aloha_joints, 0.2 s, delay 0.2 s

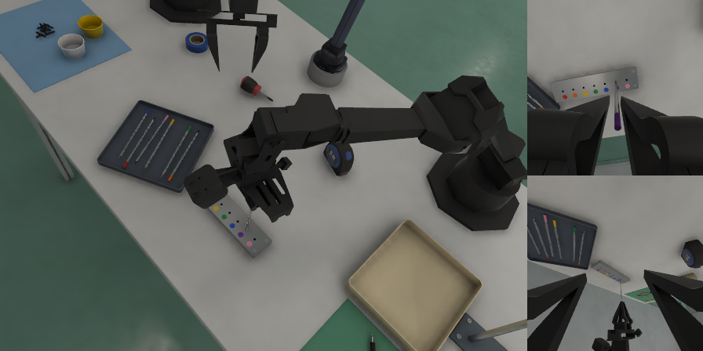R joints 63 2 106 -17 40 28, 307 -72 170, 41 40 -82, -70 71 -1, 66. L joints 36 45 38 0 97 15, 505 143 129, 0 0 -100, 36 93 0, 13. Camera 785 295 713, -48 -25 -84, -63 77 14
[0.634, 0.786, 0.669, -0.004, 1.689, 0.267, 0.19, 1.097, 0.030, 1.844, -0.291, 0.698, 0.481, 1.00]

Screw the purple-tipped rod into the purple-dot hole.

[0.631, 0.782, 0.679, -0.004, 1.682, 0.157, 0.00, 1.097, 0.030, 1.844, -0.292, 0.698, 0.481, 1.00]
